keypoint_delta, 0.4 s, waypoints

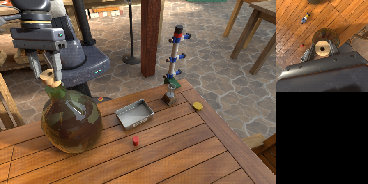R -251 265 320, -4 93 -37, -99 0 12, 47. Camera 588, -1 72 69, 100 1 0

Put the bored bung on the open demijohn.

R498522496491502503509501500
